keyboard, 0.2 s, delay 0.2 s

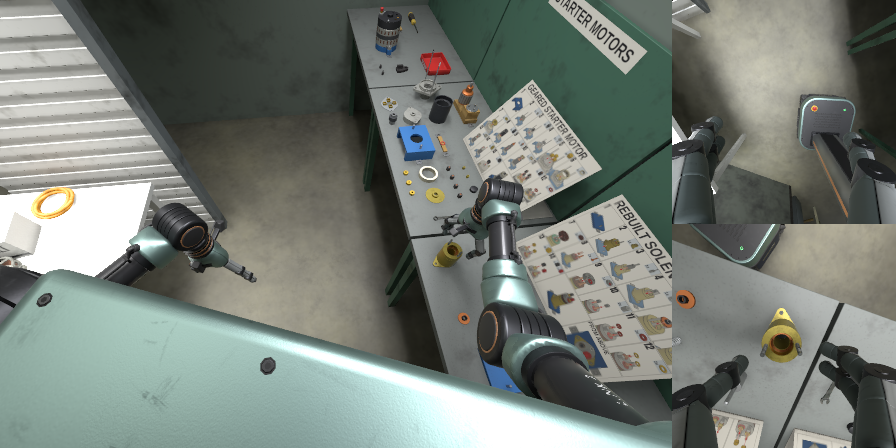R 366 738 367, 0 100 0, -46 0 89, 78, tips 0 -48 145, 12 47 147, -12 47 147. L -288 681 254, 0 100 0, 97 0 -25, 126, tips 0 75 145, 12 -74 147, -12 -74 147. Base. Camera 1660, 0 86 50, 100 0 0

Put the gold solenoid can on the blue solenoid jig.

R> f10 s3
